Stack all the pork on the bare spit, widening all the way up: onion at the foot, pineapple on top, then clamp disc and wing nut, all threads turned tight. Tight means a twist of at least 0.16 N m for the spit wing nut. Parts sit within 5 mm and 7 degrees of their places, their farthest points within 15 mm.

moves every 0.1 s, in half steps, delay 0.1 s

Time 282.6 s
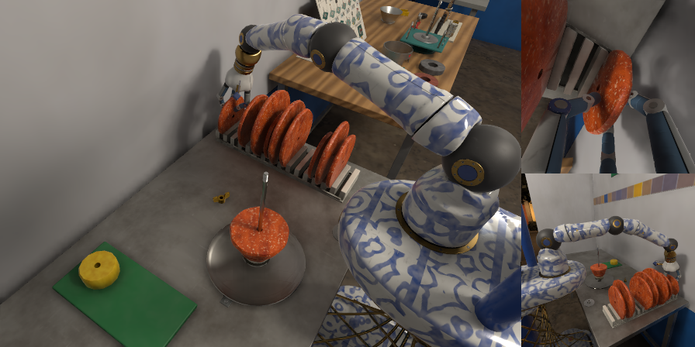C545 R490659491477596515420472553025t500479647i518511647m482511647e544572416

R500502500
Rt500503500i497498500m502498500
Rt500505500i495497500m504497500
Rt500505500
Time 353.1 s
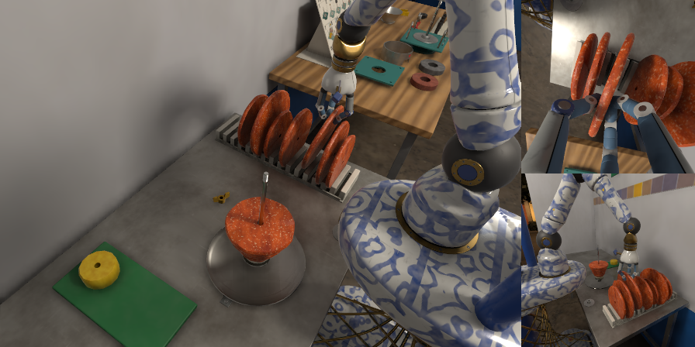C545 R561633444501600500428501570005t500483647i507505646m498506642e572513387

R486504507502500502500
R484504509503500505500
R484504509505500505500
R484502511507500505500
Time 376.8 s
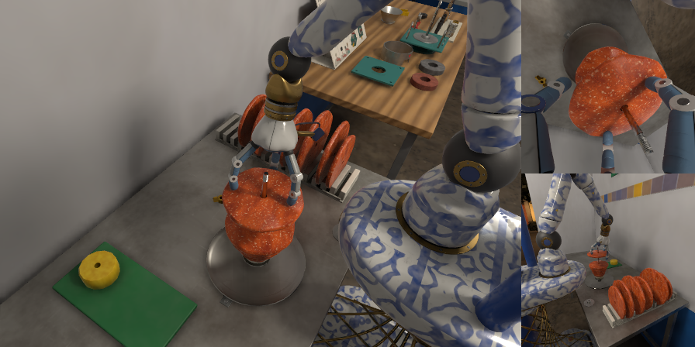C545 R514628371491595471473470409118t500433647i558533647m441533646e573509374

R500574500m500497501
R500560500
R500546500i498496500
R500534500
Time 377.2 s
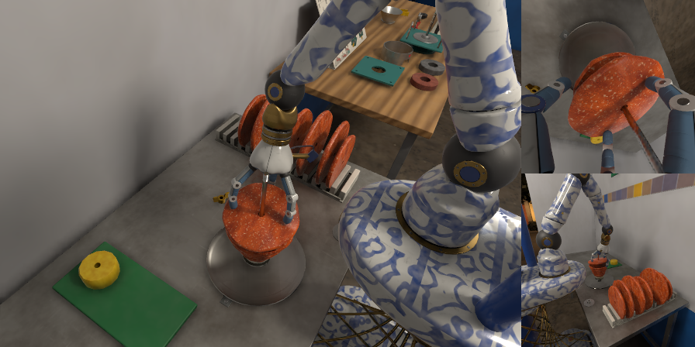C545 R514642371491595471473470408118t500433647i559533647m442533647e564515381

R500526500i498497500m501498500
R500518500
R500514500i498499501
R500512500
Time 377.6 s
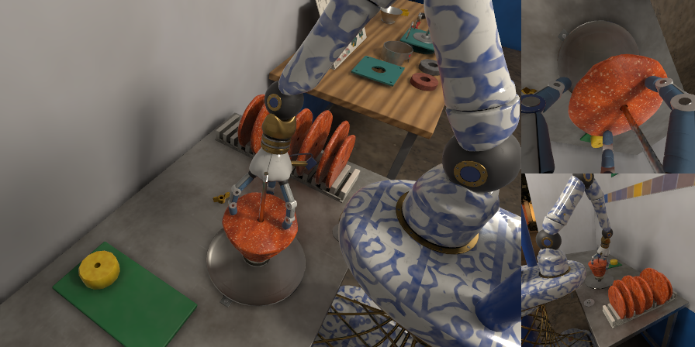C545 R514646371491595471473470408118t500433647i559532646m441533646e561517384

Ri497498501m501497501
Ri497497502
hold
R500508498i496496502
R500502500m502497502
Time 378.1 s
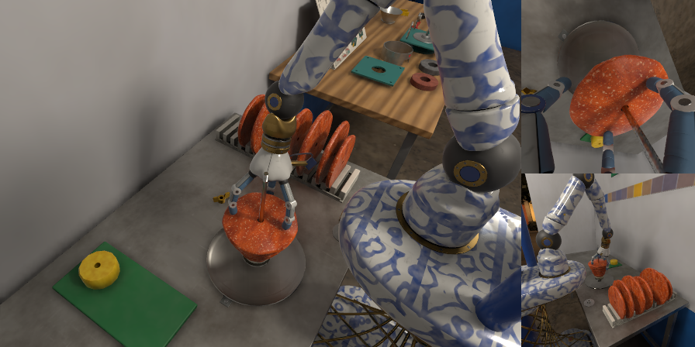C545 R514646371491595471473470409119t500433647i559534646m441534646e561517384

R502488509
R506472524
R514456543502502500500t500505500i496498500m505498500
R522446565500504500500t500510500i493497499m508497499
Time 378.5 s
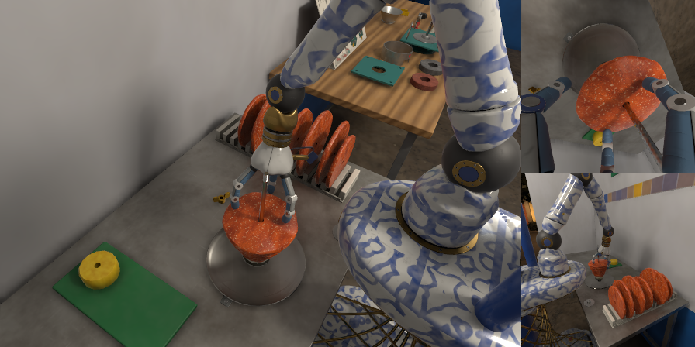C545 R515642374491596472473471408114t500433647i555531648m443531648e564516383

R531442581500510498500t500511500i492497499
R539442591500520498500t500508499i491496499m508496499
R545444592500532498500t500506500i490495500m510495500
R554448588501542496500t500505500i490494500m510494500
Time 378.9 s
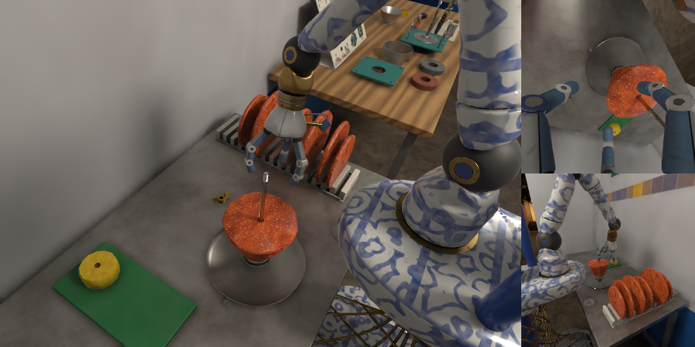C545 R522630391488596473463471412093t500445647i546527647m452527647e575510381

R559454581501546496500t500506500i490494500m510494500
R564458580501548496500t500507500i490494500m510494500
R567466574501550496500t500508500i490494500m510494500
R566474568501548496500t500511500i490494500m511494500
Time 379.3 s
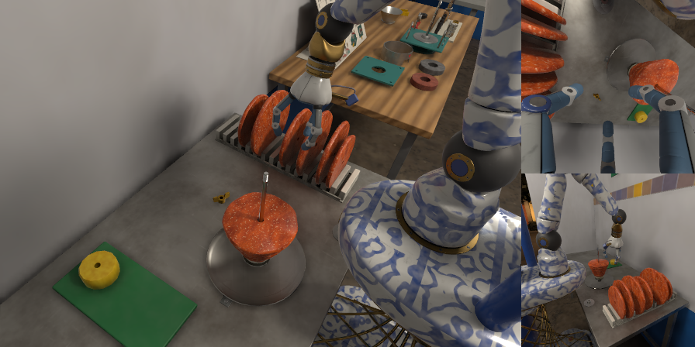C545 R534620408482596478435472429070t500452647i535520647m464521647e584507377

R567480564501550496500t500512500i489494500m511494500
R566484558501550496500t500512500i489494500m511494500
R563492551503550496500t500512500i491495500m510494500
R562496547503552496500t500512500i495497500m505497500
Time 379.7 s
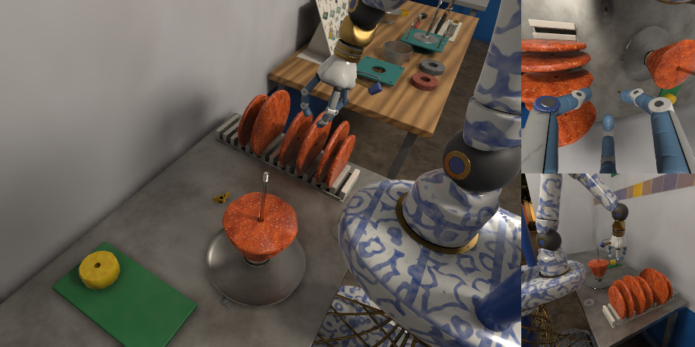C545 R548616421477596486414473457042t500466647i523513647m476514647e590505374

R561502543501552496500t500504500i498499499m502499499
R558506538501550496500t500509496i487492494m513493494
R555512533501550496500t500503500i499499500m502499500
R551516528501550496500t500504499i496498499m504498499
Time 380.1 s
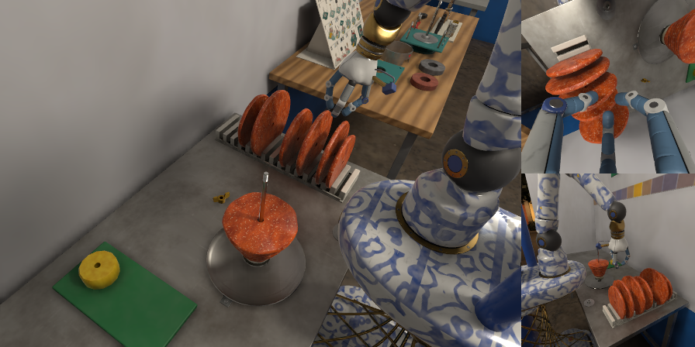C545 R561617430476597496403475492022t500477645i514508644m485509645e593504373

R548522524501552496500t500511496i489494494m511493494
R541524518503552494500t500501501i503502501m497502501
R533528510503550496500t500503499i496498498m504497498
R523528507501548496500t500495503i510505504m491505504
